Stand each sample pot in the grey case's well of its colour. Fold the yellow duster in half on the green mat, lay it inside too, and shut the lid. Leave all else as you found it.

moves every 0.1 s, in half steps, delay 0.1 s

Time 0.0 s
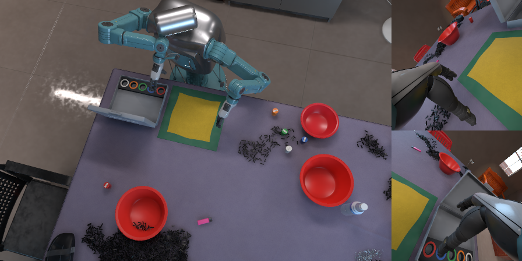C572 R429888444500600500451500413096t515488623i521606624m504606625e371835485 L516915402500600500549500587096t515512623i521394624m504394625e569917454

hold
R500496500 L500496500
R501486501e500494500 L501486501e501486501
R501472501e501486501 L501472501e504472504
R501460504499500501500e503474506 L501460501499500501500e505458506
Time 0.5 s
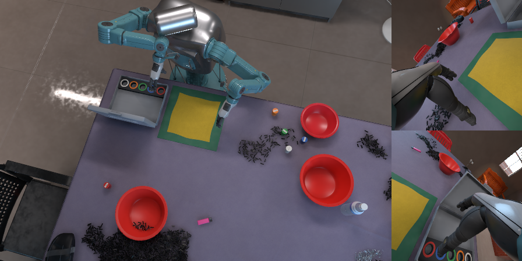C572 R430885444500600500451500413096t515488623i521606624m504606625e371833485 L516912402500600500549500587096t515512623i521394624m504394625e569914454

R500454503e502468511 L500454503e508450503
R500446500e504464513 L500446500e510442496
R500450500e504464513 L500448500e507446496
R500456500e504464513 L500456500e506452503
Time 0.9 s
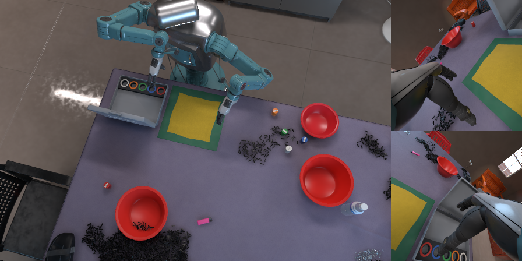C572 R430874444500600500451499413096t515488623i521606624m504606625e372826488 L516901402499600500549501587096t515512623i521394624m504394625e571902454

R500458500e504464513 L500460500e505452506
R500458500e504462513 L500458500e507452505
R500458500e504462513 L500458500e506452503
R500458500e504464513 L500458500e506452503
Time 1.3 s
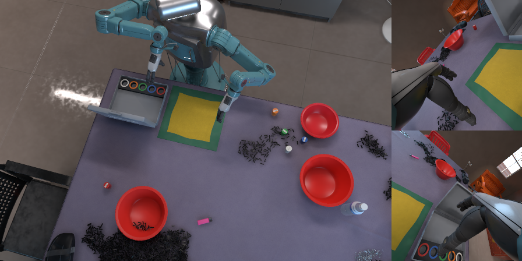C572 R430865444499600500451499413096t515488623i521606624m504606625e373818491 L516892402499600500549501587096t515512623i521394624m504394625e572892455

R500462500e502464511 L500460500e504454504
R500460500e502464511 L500460500e504452504
R499460499e502464511 L500460500e504452504
R499460499e504464510 L500460500e506452503
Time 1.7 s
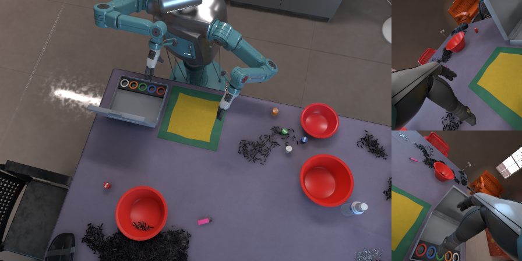C572 R430856444499600500451499413096t515488623i521606624m504606625e374810493 L516883402499600500549500587096t515512623i521394624m504394625e574881456

R501462499e504466510 L499462499e504454502
R501464499e503468509 L499464499e503458503
R499466499e501468507 L500464500e503458503
R499470499e501470507 L500468500500500500500e503460506
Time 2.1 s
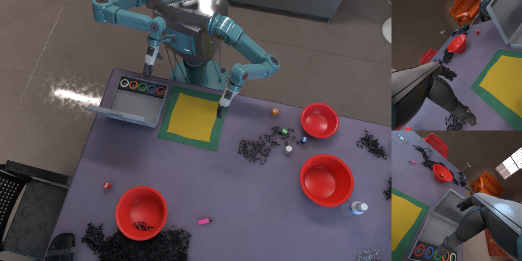C572 R430848444499600500451499413096t515488623i521606624m504606625e374803495 L516875402499600500549501587096t515512623i521394624m504394625e574872456

R499480499501500499500e501476504 L499480499e501468507
Re499490501 Le500484506
hold
hold
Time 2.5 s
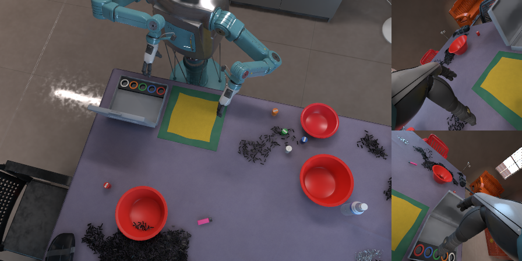C572 R429846444500600500451500413096t515488623i521606624m504606625e374800495 L516873402500600500549500587096t515512623i521394624m504394625e575868458

hold
hold
hold
B499504503
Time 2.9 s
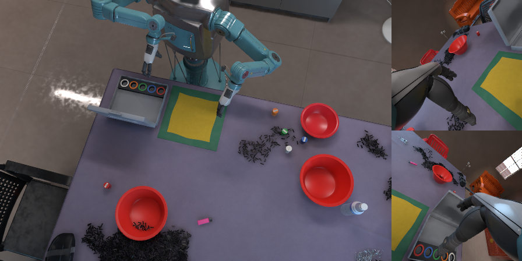C572 R429846444500600500451500413096t515488623i521606624m504606625e374800495 L516873402500600500549500587096t515512623i521394624m504394625e575868457

B497511508
B495520513
B493529519
B490536524
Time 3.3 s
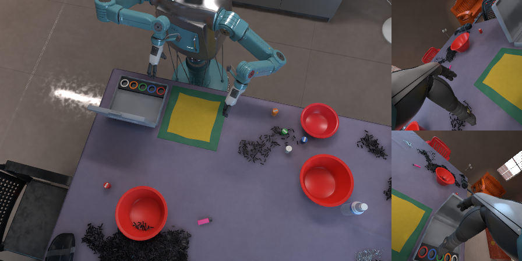C572 R441846440500600500455500411096t515488623i521606624m504606625e384800490 L529873401500600500545500589096t515512623i521394624m504394625e586868459

B488543529
B486549533
B485554537
B484559540
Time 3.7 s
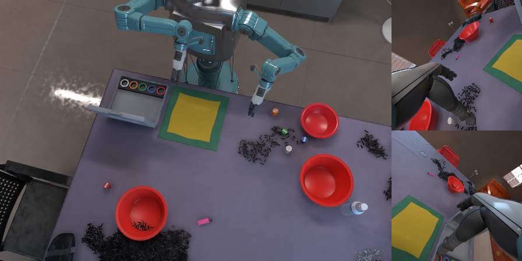C572 R473846433500600500464500407096t515488623i521606624m504606625e411800476 L564873403500600500536500593096t515512623i521394624m504394625e615868466

B482562542
B481564543
B481565544
L501500501501500499500 B481565544
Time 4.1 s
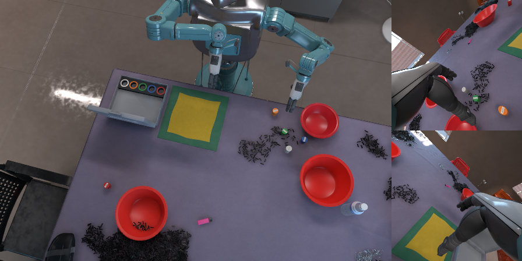C572 R516846428500600500477500403096t515488623i521606624m504606625e449800463 L610873411499600500523501597096t515512623i521394624m504394625e652868480

L500500500 B482563543
B483561541
B483558539
B485553537
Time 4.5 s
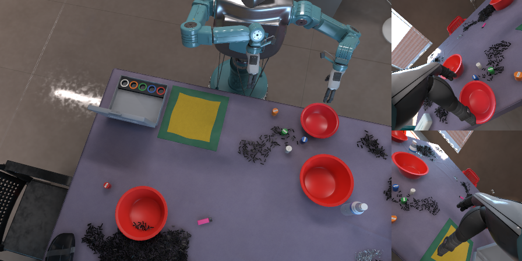C572 R558846428500600500490500401096t515488623i521606624m504606625e487800454 L654873424500600500511500599096t515512623i521394624m504394625e686867498

B487548533
B488542528
B490535524
B493527519
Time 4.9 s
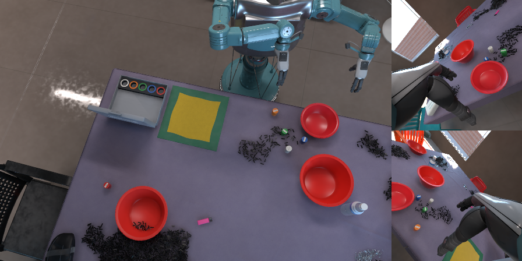C572 R587846433500600500499500400096t515488623i521606624m504606625e514800452 L683873437500600500501500600096t515512623i521394624m504394625e708867513

B495519513
B497511507
hold
hold
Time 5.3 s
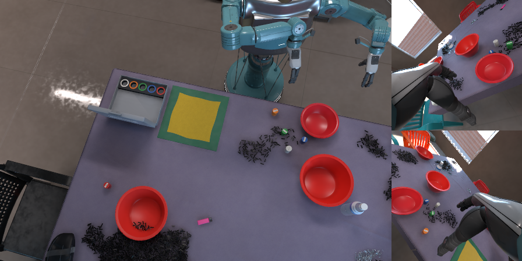C572 R595846434500600500501500400096t515488623i521606624m504606625e521800451 L691873441500600500499500600096t515512623i521394624m504394625e714867518

hold
hold
hold
R500514497500498500500t500504501i500496501m500496500 L482508489500506500500t500496501i500504501m500504500
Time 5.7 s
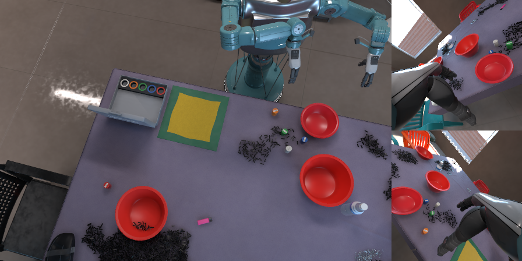C572 R595846434500600500501500400096t515488623i521606624m504606625e521800451 L690873441500600500499500600096t515512623i521394624m504394625e714867518

R497530494500494500500t500510501i500490501m500490500 L461516476500512500500t500490501i500510501m500510500
R497546491500490500500t500511501i500488501m500488500 L441524462500518500500t500489501i500512501m500512500
R499558490500488500500t500513500i500488500m500488500 L427530453500522500500t500487500i500512500m500512500
R499568487500486500500t500504500i500499500m500499500 L417534449499524501500t500496500i500502500m500501500e499484443
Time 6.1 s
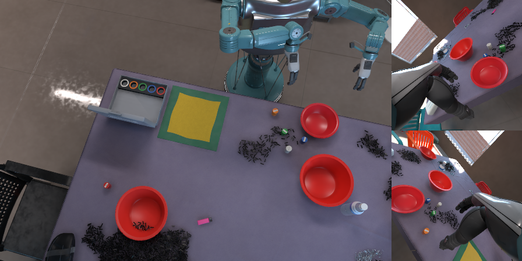C572 R594855433500600500508500400078t515500624i521593626m504594625e519805449 L679878434501600501511499599078t515500624i521407626m504406625e716861512

R498574486500484500500t500515501i500491501m500495500 L416534447499526501500t500484501i500509501m500505500e480518428
R498576486500484500500t500503500i500497500m500496500 L414534446499528501500t500497500i500503500m500504500e462544421
R498576486500484500500t500512500i500493500 L413534444499528501500t500488500i500507500
R499576487499484499500t500496499i500503499m500499500 L411534446499526501500t500504499i500497499m500501500
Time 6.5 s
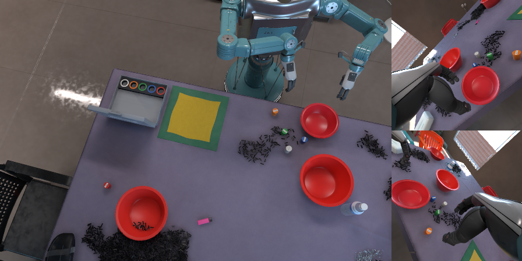C572 R594871429499600500519500402064t515509625i521587626m504589625e517814446 L661885422500600501530499595064t515491625i521414626m504411625e709868496

R498576486500484497500i500502500m500499500 L413534447499526501500i500498500m500501500
R498576486501484499500 L413536447499526501500
R498576486500484500500 L414536446499526501500
R498576486500484500500t500499500 L416534447499526501500
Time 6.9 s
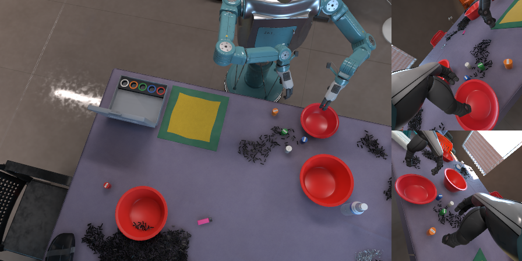C572 R594887426500600500531500405068t515505624i521589626m504589625e514825445 L642893411500600501548499588068t515494624i521412626m504411625e696875481

R498576486500484500500 L414534449497526500500
R498576486499484499500 L414536449497526500500
R498576486499486499500 L416538447499526501500
R498576486500490500500 L420544449499524501500
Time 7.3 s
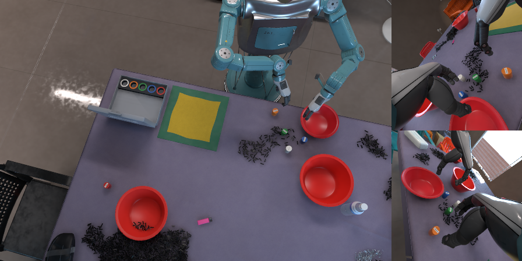C572 R593903423500600500542500409069t515505624i521589626m504589625e512834444 L624901400500600501564499577068t515494624i521412626m504412625e682878470

R498574486500494500500 L424554453499522501500
R498574486 L431566458499518501500
R498572486499498499500 L441576462499514501500
R499566487 L453582470500510500500
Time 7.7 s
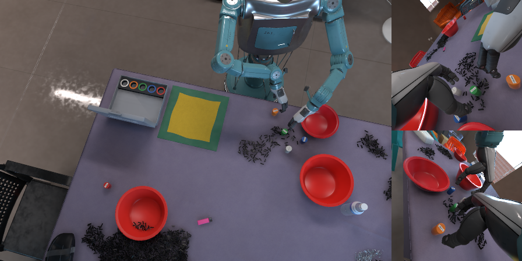C572 R593919420500600500544500410069t515505624i521589626m504589625e513844445 L609914391500600501574500567068t515494624i521412626m504412625e667879463

R499556487 L464582476497506500500
R500540492 L478566485497502500500
R500526494 L489546491
R500514497 L494524497
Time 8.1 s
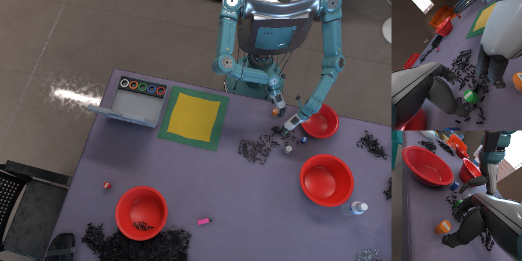C572 R593928418500600500545500411069t515505624i521589626m504589625e515850446 L603928387500600500576500565068t515494624i521412626m504412625e659881462

L499512499
hold
hold
hold
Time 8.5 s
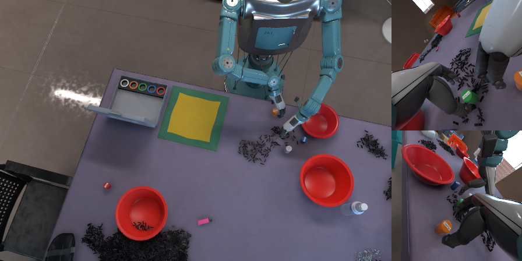C572 R593929418500600500545500411069t515505624i521589626m504589625e515851446 L603929387500600500576500565068t515494624i521412626m504412625e659882463

hold
hold
R497500500
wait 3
R501518501t500506500i500497499m500494500 L501516501t500494500i500503499m500506500
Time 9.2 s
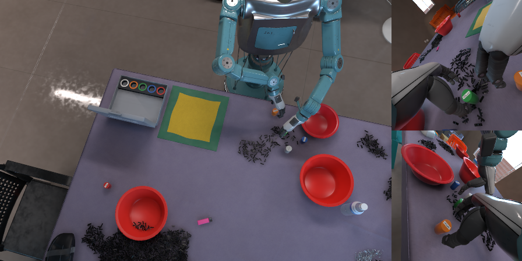C572 R592929418500600500545500411069t515505624i521589626m504589625e514851446 L603929387500600500576500565068t515494624i521412626m504412625e659882463

R503534503i500491499m500490500 L501532501501500501500i500509499m500510500
R501540501t500506500i500490500m500495500 L500538500t500494500i500509500m500505500
R500534500t500505500i500494500m500495500 L499534499t500495500i500505500m500505500
R500532500t500504500i500497500 L500532500t500500501i500500501m500501500
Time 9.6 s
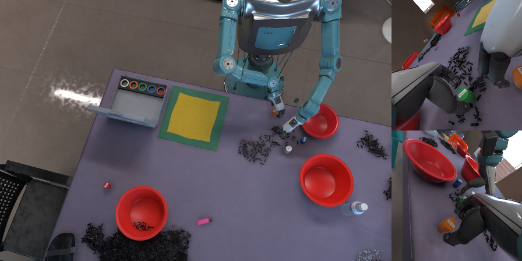C572 R593936418500600500545500411055t515511624i521580625m504581625e516855447 L603935387499600501576500565054t515489624i521420625m504419625e657883463

R500528500t500502500i500498500m500499500 L501530501t500492500i500505500m500504500
R500518500t501511499i500492499m500496499 L500518500t500499500i500502500m500501500
Rt500502500i500499500m500499500 Lt500494499i500505499m500503499
Ri500502500 Lt500501500i500499500m500499500
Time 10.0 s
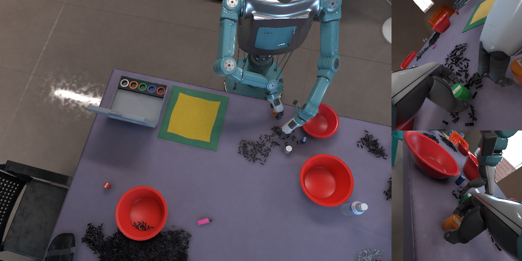C572 R593940418500600500545500410043t516518624i521574625m504578625e517858448 L603940387499600501576500565047t515484624i521423625m504422625e655884464

R500500500501500501500 L500500500m500499500
hold
R500500500 Li500499500
Rt500502500i500498500m500497500 Lt500497500i500503500m500503500
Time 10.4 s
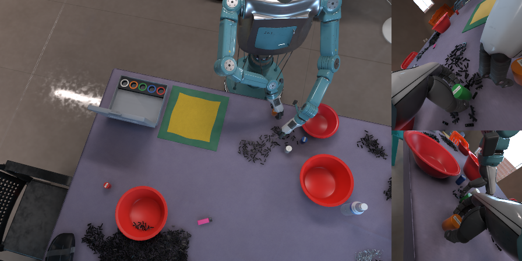C572 R593940418499600500545501411047t515516624i521578625m504578625e517858447 L603940387500600500576500565048t515484624i521422626m504421625e655884464

Rt500508500i500492500m500491500 Lt500491500i500509500m500508500
Rt500512500i500489500m500488500 Lt500488500i500512500m500512500
Rt500511500i500489500m500489500 Lt500489500i500511500m500512500
Rt500503500i500496500m500494500 Lt500493498i500505498m500502499
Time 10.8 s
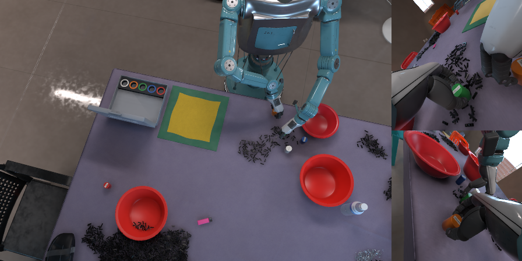C572 R593940419499600500545501411029t515525624i521569625m504568626e517858447 L603940387500600500576500565028t515475625i521433626m504431626e655884464

Rt500504499i500497499m500498499 Lt501481494i500511496m500505497
Rt501518495i499490497m500495497 Lt503469488i499517493m500509495
Rt503531489i499482494m500491496 Li499518494m500512496
R500498500t503533487i499480493m500489495 L500496500t502479492i499512496
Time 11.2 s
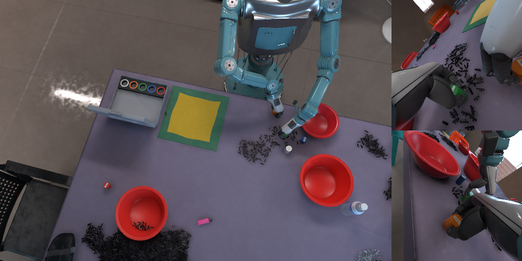C572 R593940419499600500545501410026t515526624i521567625m504567625e517858447 L603940387500600500576500565000t517456619i520446621m504436623e655884464

R500482500t503533487i499478492m501487495 L500478500t500492497i500504499m500506499
R500462500 L500456500t501493499i500506499m500502501
R499454499 L500448500t499516506i501491504m500494504
R500472500t503531488i500478493 L500468500
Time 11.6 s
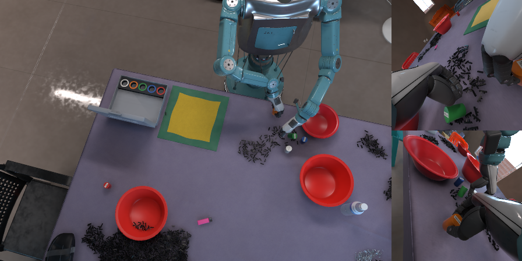C572 R593934419499600500545501410025t515527624i520567625m504566625e516854446 L603933387500600500576500565000t516456620i521444623m504441623e658883463

R500490500t503530489i500479493m500488496 Lt499514504
Rt502528489i500480493m500489496
R500500500t502527490i499482494 L500500500
Rt502525491i499483494m501490496
